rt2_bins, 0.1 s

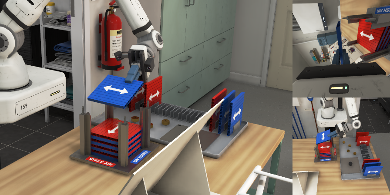R 532 27 217, 20 -92 -32, -3 33 -95, 8. Base. Camera 1181 -1059 643, -45 82 -35, 87 49 3

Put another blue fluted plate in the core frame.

0 128 128 123 126 127 128 242 128 128 128
